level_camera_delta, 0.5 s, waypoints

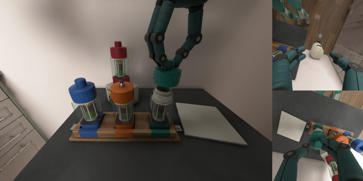R 71 40 196, -3 100 0, -95 -3 -31, 14, tips 0 -16 145, 12 15 147, -12 15 146. L -344 29 57, -1 100 -8, -97 -3 -24, 65, tips 0 41 145, 12 -40 147, -12 -40 147. Base. Head -22 30. Camera 259, 0 50 87, 100 0 0

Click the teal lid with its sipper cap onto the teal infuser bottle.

R500503500500500500487t500509496i500492497m500493497 L500500500500500500501t500501500i500500500m500500500 B500500500 E501500
